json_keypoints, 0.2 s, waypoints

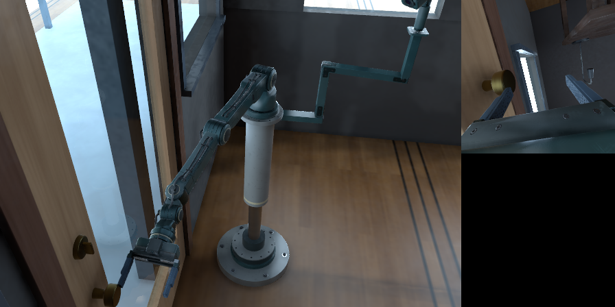R 852 -212 907, 98 -8 -19, 7 100 -2, 107. Camera 1438 91 1819, -78 -11 -62, -15 99 0
{"arm": {"points": [734.6, -202.7, 930.0, 847.3, -275.3, 908.8, 856.8, -148.7, 906.0]}}

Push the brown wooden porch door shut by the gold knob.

{"arm": {"points": [729.4, -220.3, 920.5, 839.6, -297.4, 897.6, 853.0, -168.3, 895.5]}}
